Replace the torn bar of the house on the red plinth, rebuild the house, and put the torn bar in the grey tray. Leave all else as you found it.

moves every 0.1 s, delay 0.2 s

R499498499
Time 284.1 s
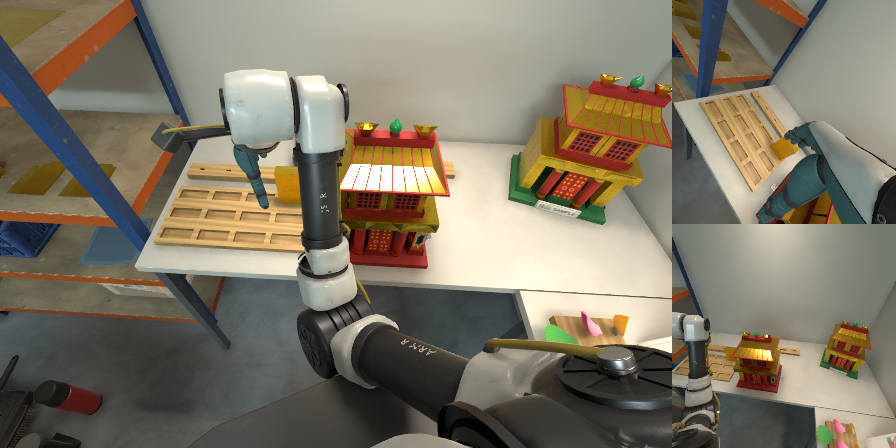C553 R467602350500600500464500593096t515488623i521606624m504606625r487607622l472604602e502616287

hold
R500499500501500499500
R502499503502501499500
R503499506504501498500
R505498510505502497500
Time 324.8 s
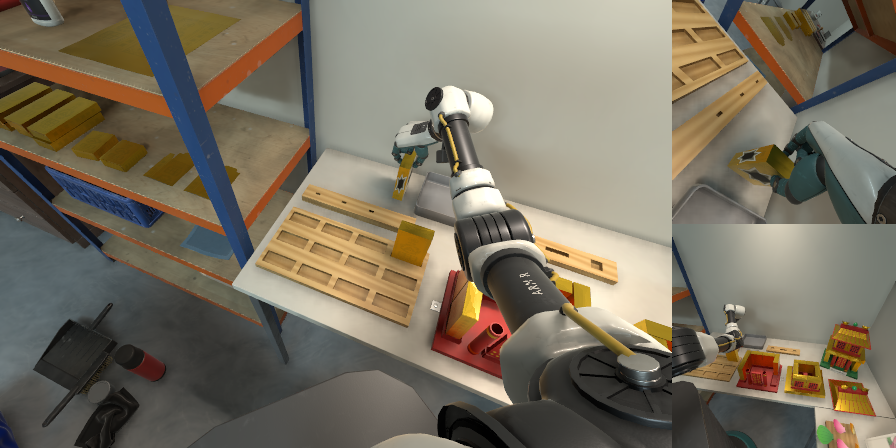C553 R550647410512597522409502541014t515526624i515566625m507544566r490542559l478541553e558601314

Rt500501500i501498500
Rt500499500i500501500
Rt501497500i500503500
Rt500495500i499505500
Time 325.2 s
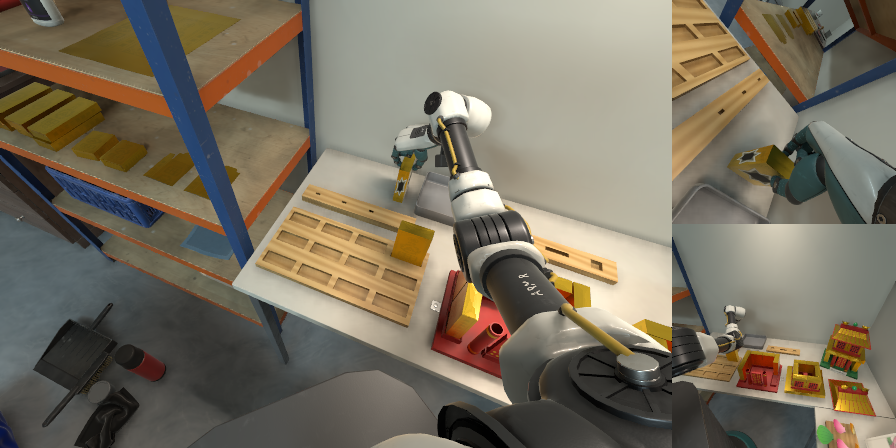C553 R550648410512597522409502541015t515525624i515566625m507544566r490542559l478541553e558601314

Rt500495500i500507500m500500502r500500502l500499502
Rt500497500i500505500m500499505l501499504
Ri500502500m499500506
Rm499500505r500500502l501499504
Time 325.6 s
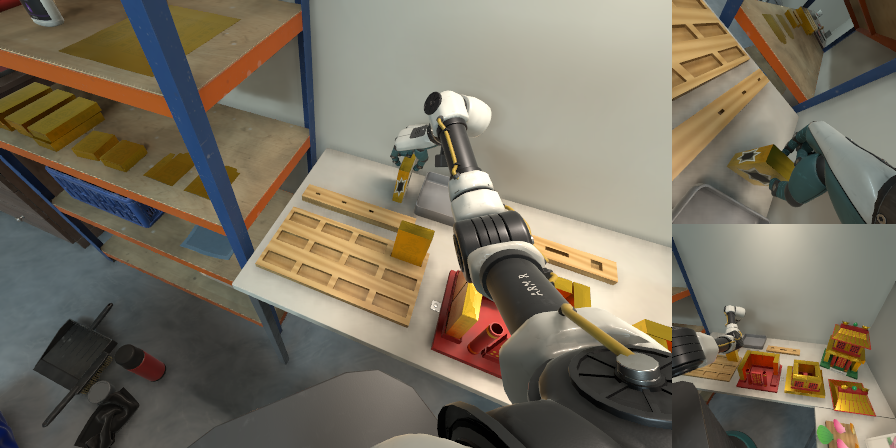C553 R550648410512597522409502541022t515521624i515572626m507544567r490541559l478540554e558602314

Rr500500502l500500502
Rm500500502r500500502l500500502
Rr500500502
hold
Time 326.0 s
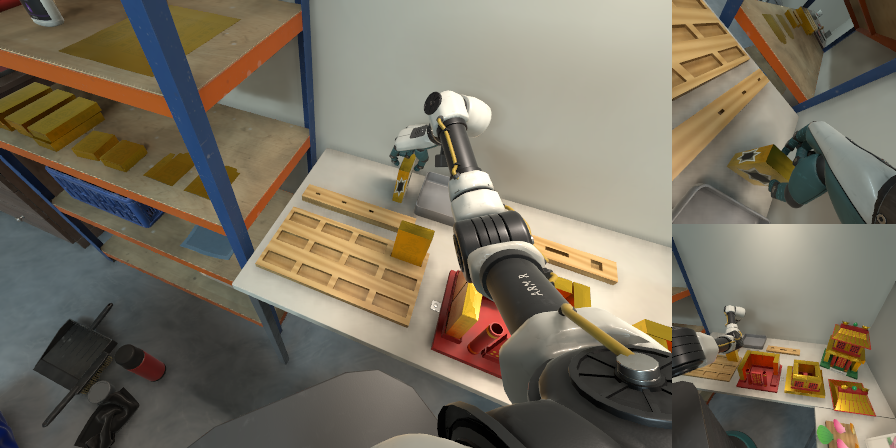C553 R550648410512597522409502541025t515519624i515574626m506544573r490541563l478539559e558602314

R499497499r500500501
R499491499r500499501
R499484498
R499477498r500499501
R498474496500501500500
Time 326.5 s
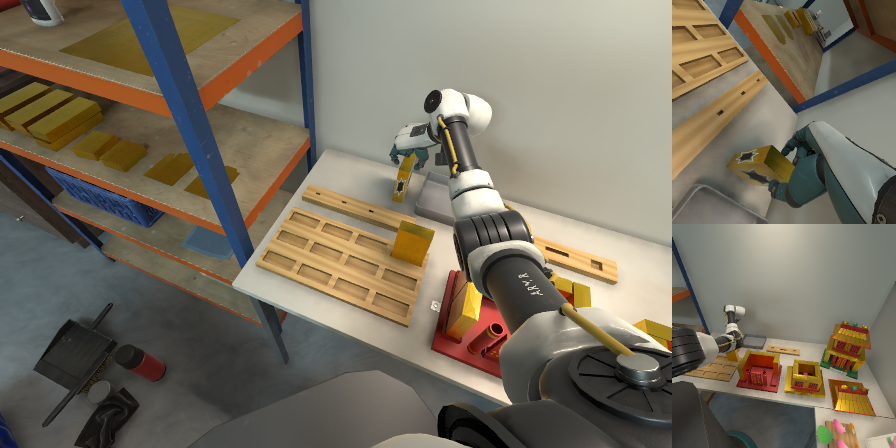C553 R550646411512597522409502541025t515519624i515574626m506544574r490541565l478539559e558601314

R493474490500505500500
R487479482500510500500
R485485478500515500500
R486489478500518500500
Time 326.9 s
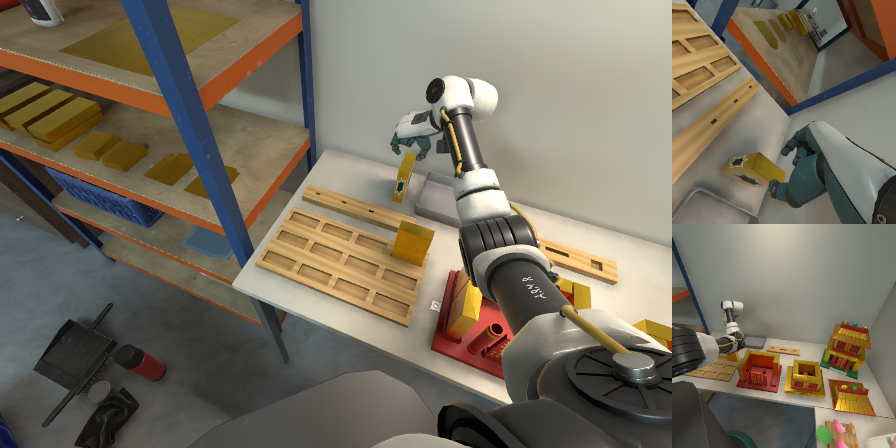C553 R547636407514597521412502547025t515519624i515574626m506544574r490540566l478539559e561605310

R488492478500520500500
R489493478500520500500
R490494477500520500500
R492495477501520500500
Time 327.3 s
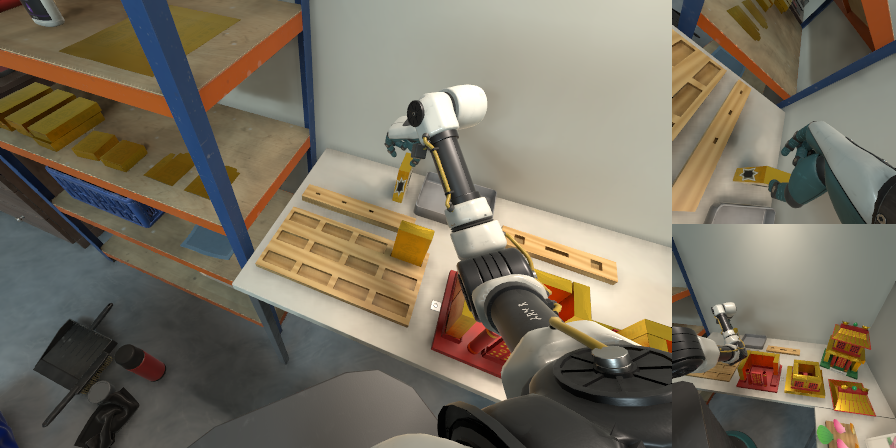C553 R542633398519597517428502569025t515519624i515574626m506544574r490540566l478539559e560614302

R493496476500520500500
R494497476500520500500
R495498476500520500500
R496499475500520499500
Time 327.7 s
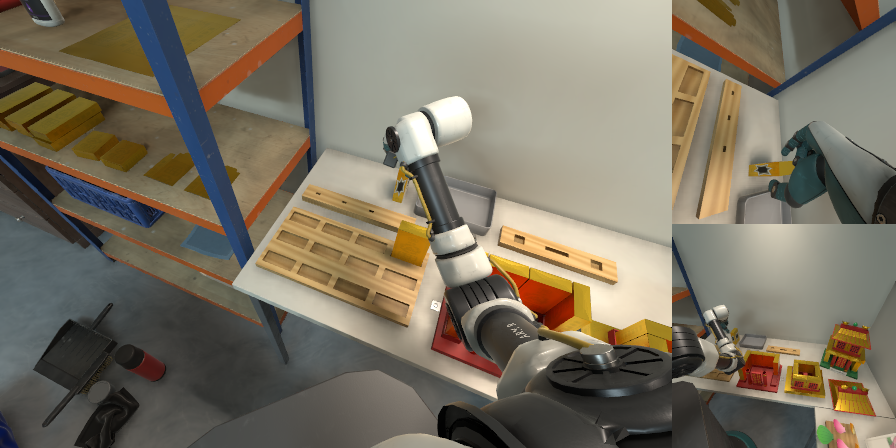C553 R540632389523597512451501587025t515519624i515574626m506544574r490540566l478539559e555621294

R498500476500520499500
R499500476500520500500
R501501476500520500500
R502502476500520499500
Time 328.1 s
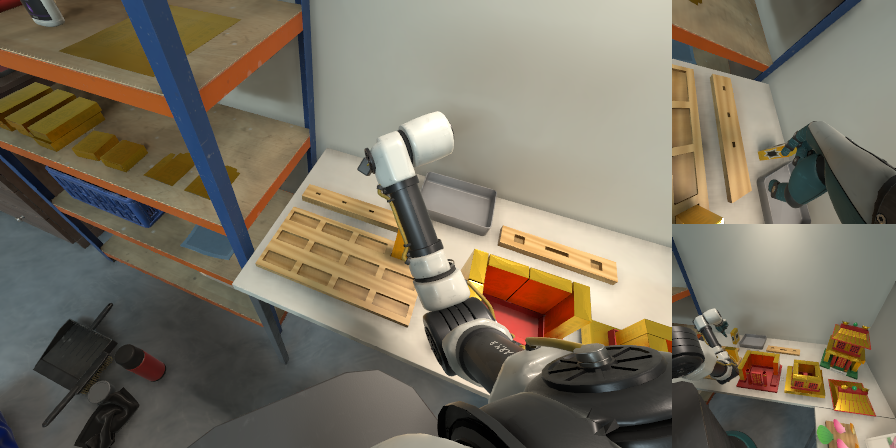C553 R539632380525597506475501597025t515519624i515574626m506544574r490540566l478539559e549626289

R503503476500520499500
R504503477500520500500
R506504477500520500500
R507504477500519500500
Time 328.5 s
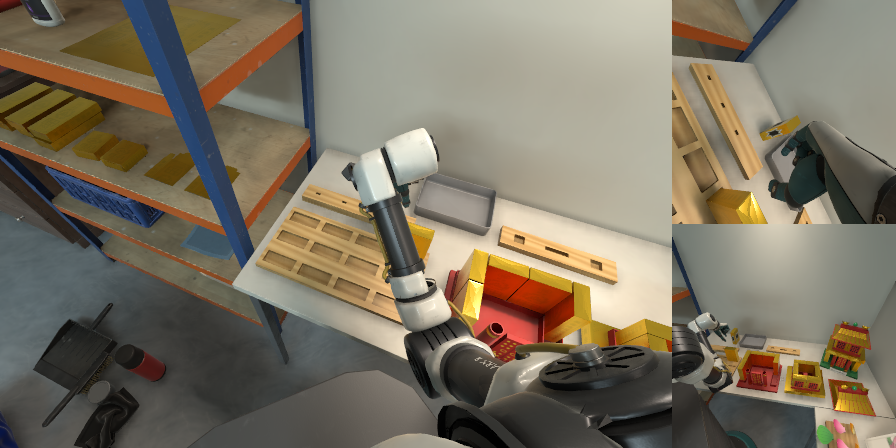C553 R541634369526597498508500600025t515519624i515574626m506544574r490540566l478539559e541630281

R508505477500518499500
R509506478500517499500
R510506479500512500500
R510505482500507500500
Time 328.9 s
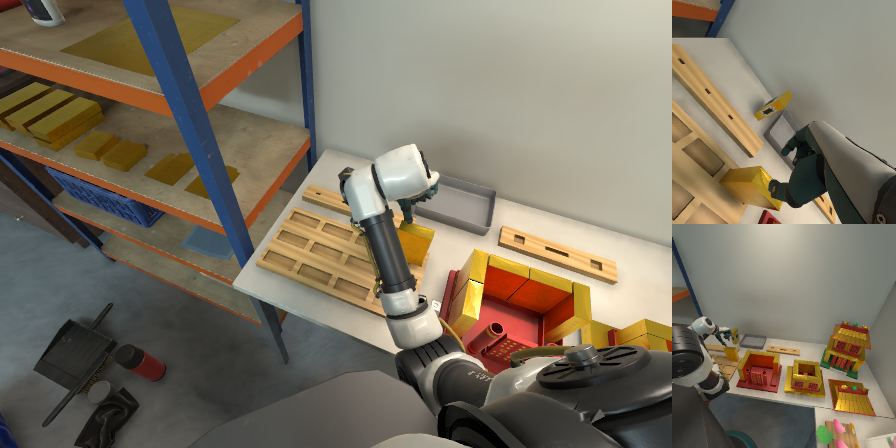C553 R544637359525597491535500594025t515519624i515574626m506544574r490540566l478539559e538633275

R507502489
R502500495
hold
hold
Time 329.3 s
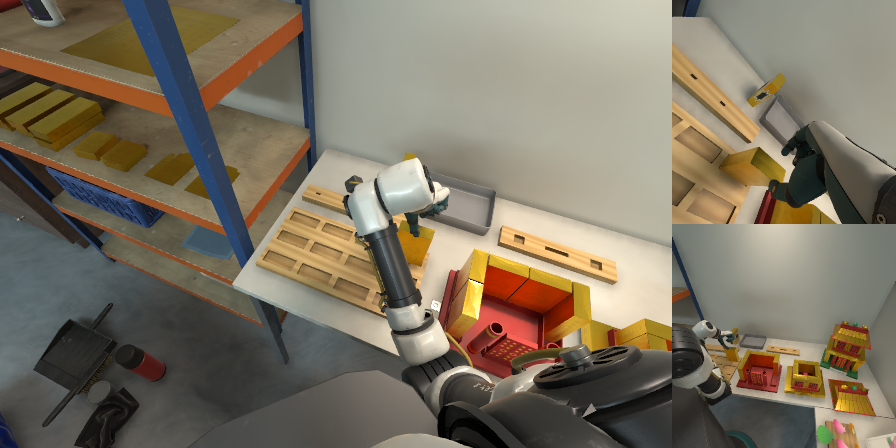C553 R547638354524597490540500591025t515519624i515574626m506544574r490540566l478539559e540634272

hold
hold
hold
R499499500
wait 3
R499504499
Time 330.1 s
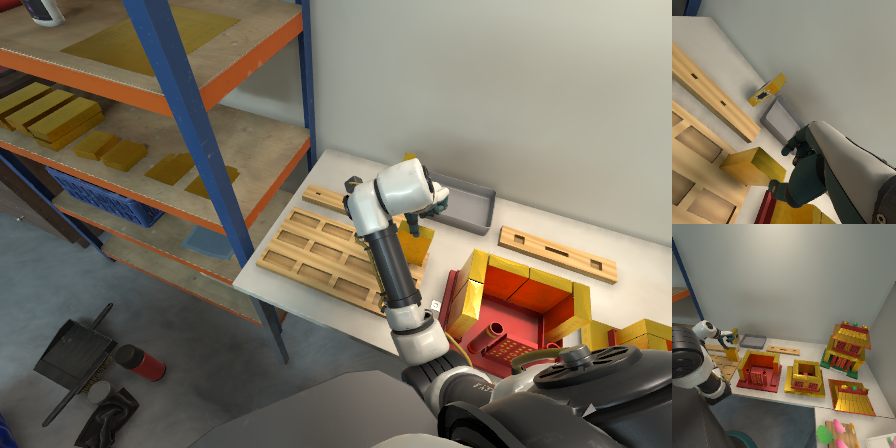C553 R547639354524597490540500592025t515519624i515574626m506544574r490540566l478539559e540634272

R498511498
R498514498
R499512499
R499510499
R499508499
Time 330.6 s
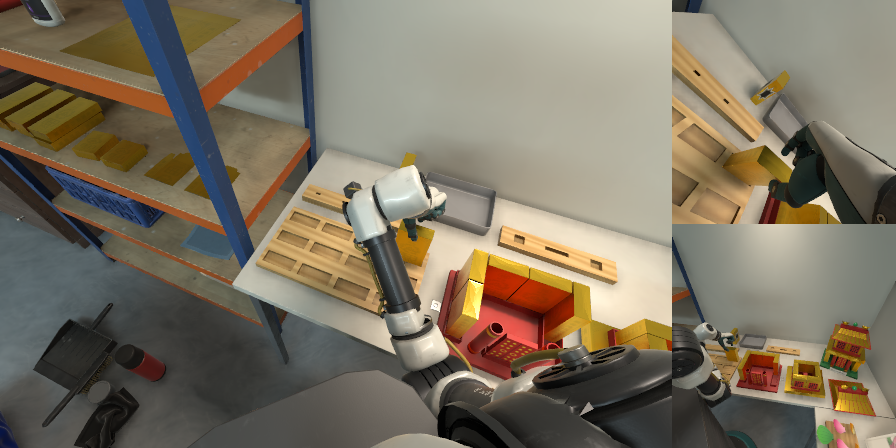C553 R546643354524597490540500592025t515519624i515574626m506544574r490540566l478539559e540634269

R499505499
hold
hold
Rt500505500i500494500
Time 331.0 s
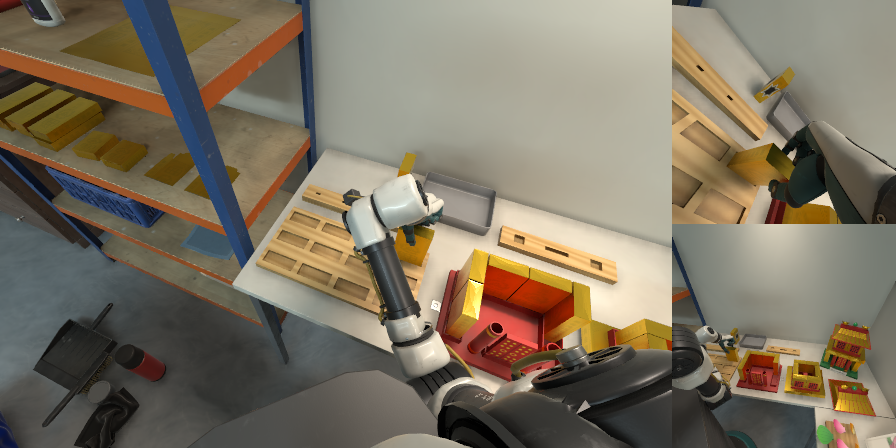C553 R546647354524597490540500592025t515519624i515574626m506544574r490540566l478539559e541635267

hold
Rt500505500i500494500
Rt500504500i500494500
Rt500504500i500494500
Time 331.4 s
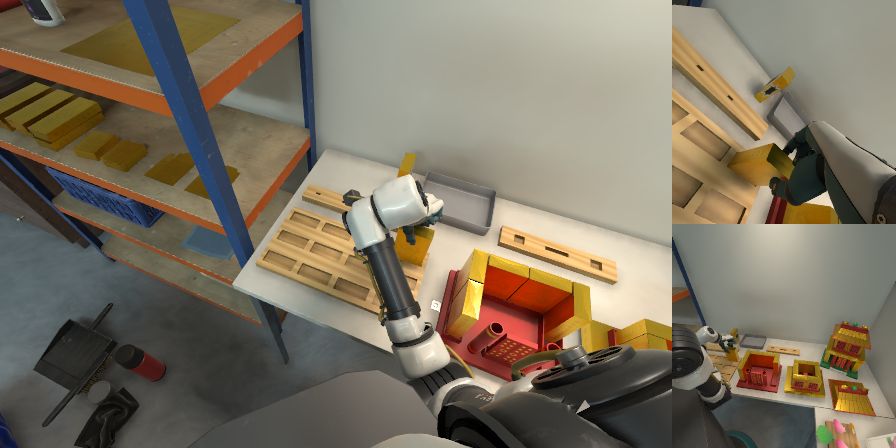C553 R546647354524597490540500592018t515524624i515569626m506544574r490540566l478539559e541635267

Rt500500499i500497499
Rt500504499i501494498m500500499r500500499l501500499
Rt500506499i501494498m500500497r500500497l501500497
R499497499
